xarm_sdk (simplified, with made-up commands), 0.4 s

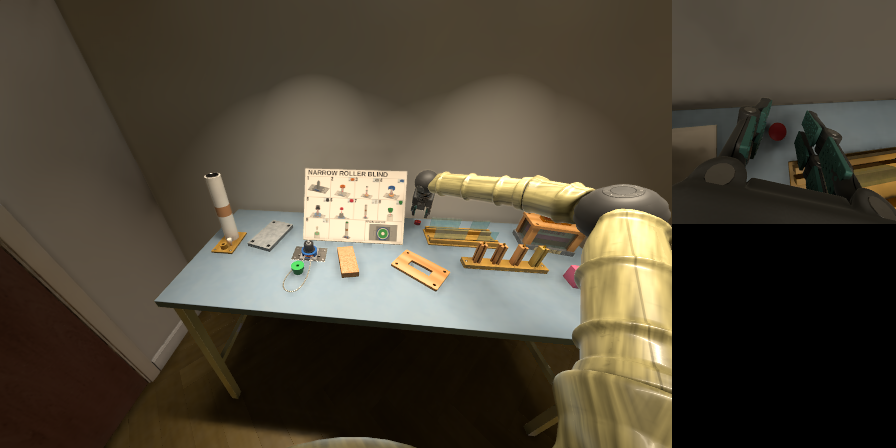R 951 -579 74, 44 -32 -84, -59 -81 0, 43. Head -11 34. Camera 138 -18 608, 81 -16 -56, -19 -98 0
arm.set_servo_cartesian([951.0, -579.0, 73.8, -179.8, -33.1, -36.3])
arm.set_gripper_position(325)
head.move(-11.0, 33.9)

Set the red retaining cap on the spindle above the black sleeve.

arm.set_servo_cartesian([957.6, -583.0, 58.9, -179.8, -33.3, -36.4])
